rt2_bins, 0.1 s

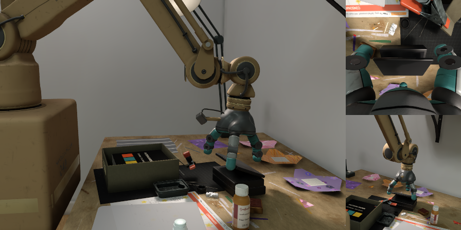R 605 -98 852, -11 -2 -99, 31 95 -5, 129, tips 0 -74 120, 65 37 120, -65 38 120. Camera 374 -851 1095, 10 98 -17, 99 -10 0

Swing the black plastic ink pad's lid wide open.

0 127 127 129 130 118 128 33 128 131 128 126 126 128 131 126 128
